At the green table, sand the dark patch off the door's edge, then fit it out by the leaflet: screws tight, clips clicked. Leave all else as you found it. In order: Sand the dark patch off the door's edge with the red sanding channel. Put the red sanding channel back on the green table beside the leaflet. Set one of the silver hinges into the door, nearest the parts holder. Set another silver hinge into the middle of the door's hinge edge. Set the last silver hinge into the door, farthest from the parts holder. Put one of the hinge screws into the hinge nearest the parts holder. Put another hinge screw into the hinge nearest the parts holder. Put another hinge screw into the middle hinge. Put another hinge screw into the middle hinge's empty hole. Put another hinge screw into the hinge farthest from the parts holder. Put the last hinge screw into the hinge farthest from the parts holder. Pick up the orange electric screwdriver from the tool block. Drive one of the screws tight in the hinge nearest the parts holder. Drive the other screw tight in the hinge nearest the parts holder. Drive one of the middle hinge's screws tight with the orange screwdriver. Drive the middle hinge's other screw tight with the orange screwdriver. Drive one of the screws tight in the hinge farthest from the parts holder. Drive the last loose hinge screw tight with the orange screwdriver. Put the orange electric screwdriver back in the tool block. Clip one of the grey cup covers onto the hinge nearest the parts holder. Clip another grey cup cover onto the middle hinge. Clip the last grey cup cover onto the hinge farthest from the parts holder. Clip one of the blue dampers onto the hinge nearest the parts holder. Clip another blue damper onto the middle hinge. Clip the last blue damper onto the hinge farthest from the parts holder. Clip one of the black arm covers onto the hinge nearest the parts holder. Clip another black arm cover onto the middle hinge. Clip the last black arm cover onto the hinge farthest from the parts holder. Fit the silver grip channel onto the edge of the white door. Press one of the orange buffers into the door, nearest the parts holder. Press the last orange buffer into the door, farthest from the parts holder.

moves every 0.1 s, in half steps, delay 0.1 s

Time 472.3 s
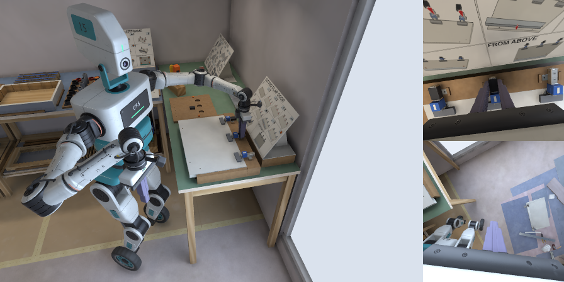C540 R446692395500600500464500407000e384658370 L547747556501600500522500402024e486678600

hold
hold
L498520500
L498504500
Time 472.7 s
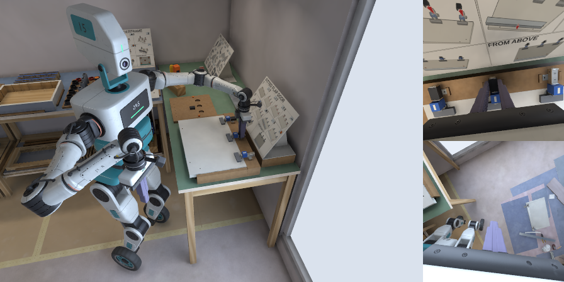C540 R446693395500600500464500407000e383658370 L547747556500600500522500402024e486678600

L498500498
L500500498502500500512
hold
hold
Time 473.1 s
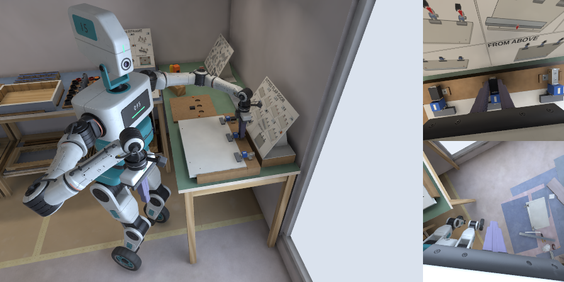C540 R446692395500600500464500407000e384658370 L547747556500600500522500402024e486678600

hold
hold
hold
hold
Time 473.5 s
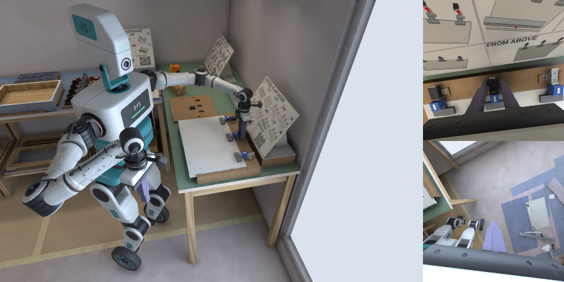C540 R446692395500600500464500407000e384658370 L547747555500600500522500402036e487678599

hold
L500480500
L496460504500500500503
L480460524
L459472547
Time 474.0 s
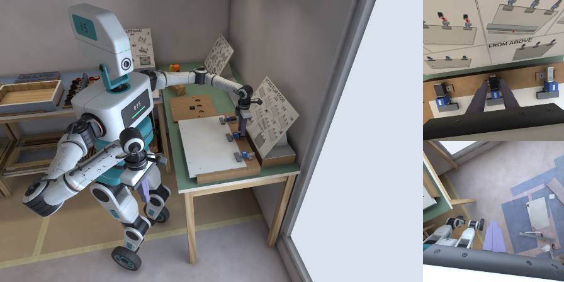C540 R446693395500600500464500407000e384658370 L545740558500600501522501402037e485675602

L444486564498500500500
L437496573
L436500575
L434500575
